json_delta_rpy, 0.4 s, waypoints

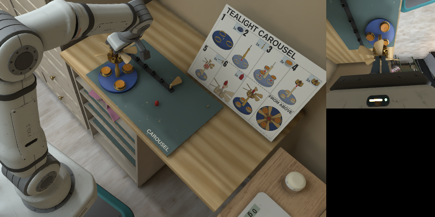R 513 65 194, 9 42 -90, -98 20 -1, 5. Camera 3 -403 938, 46 25 -85, 56 -83 7

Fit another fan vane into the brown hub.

{"arm": {"position": {"x": 0.2, "y": 0.0, "z": -7.1}, "rotation": {"roll": 0.1, "pitch": 0.5, "yaw": -0.5}, "grip": 0.00}}
